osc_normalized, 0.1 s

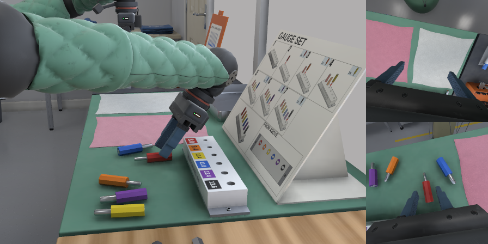R 728 -211 34, -57 -7 -82, -12 99 0, 44. L 643 221 179, 0 0 -100, 0 100 0, 110. Base. Camera 692 -1043 362, 9 95 -31, 100 -10 0

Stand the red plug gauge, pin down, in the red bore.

[-0.009, -0.003, -0.021, 0.000, 0.000, 0.000, 0.20, 0.000, 0.000, 0.000, 0.000, 0.000, 0.000, -1.00, 0.000, 0.000, 0.000]
